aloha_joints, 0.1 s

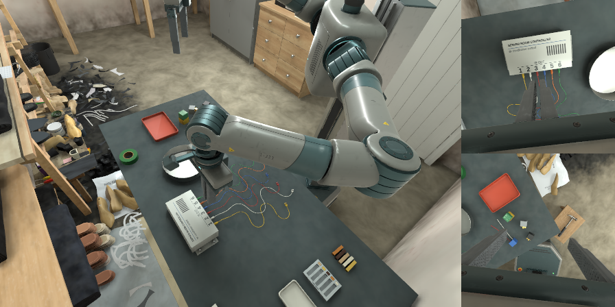R joints 115 -4 -97 55 -64 97 -121, 655 95 1082, 0 0 -100, 0 -100 0, 128. L joints 131 84 -126 96 94 -94 51, 475 635 904, 0 0 -100, 64 -77 0, 8. Torso joints 591. Camera 419 971 1476, 1 -66 -75, -100 -8 5
[2.284, 1.472, -2.194, 1.680, 1.641, -1.645, 0.882, 0.06, 2.014, -0.066, -1.689, 0.967, -1.125, 1.702, -2.104, 1.00, 0.591]

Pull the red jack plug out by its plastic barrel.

[2.268, 1.472, -2.201, 1.681, 1.638, -1.623, 0.882, 0.07, 2.014, -0.066, -1.690, 0.967, -1.125, 1.702, -2.105, 1.00, 0.591]
